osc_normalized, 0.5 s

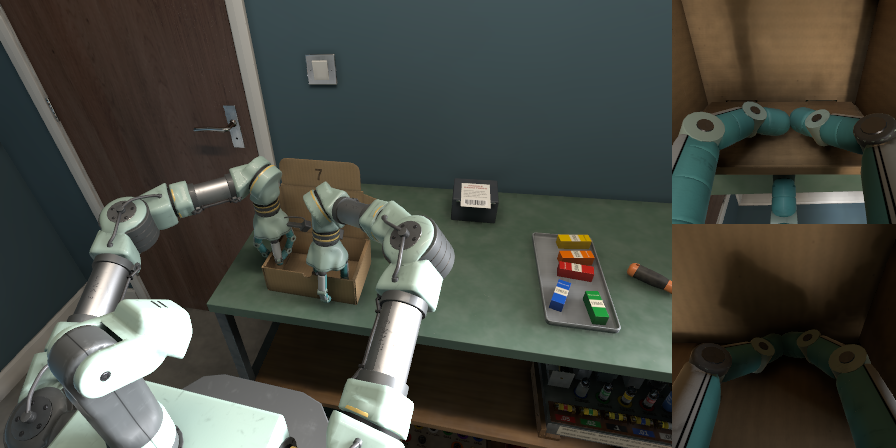R 518 -42 837, -16 1 -99, -50 -86 8, 0, tips 0 -7 145, 6 1 146, -9 3 146. L 583 109 868, 0 0 -100, -87 -49 0, 9, tips 0 13 143, 8 1 138, -14 -8 143. Base. Camera -129 -316 1580, 74 27 -61, 28 -96 -9

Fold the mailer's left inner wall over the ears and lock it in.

[0.000, 0.000, 0.000, 0.000, 0.000, 0.000, 0.62, 0.000, 0.000, 0.000, 0.000, 0.000, 0.000, 0.000, 0.000, 0.000, 0.001, 0.030, 0.300, 0.000, 0.000, 0.000, 1.00, 0.000, -0.069, -0.027, -0.077, 0.013, -0.025, 0.093, 0.055, -0.049, 0.000, 0.000, 0.000]
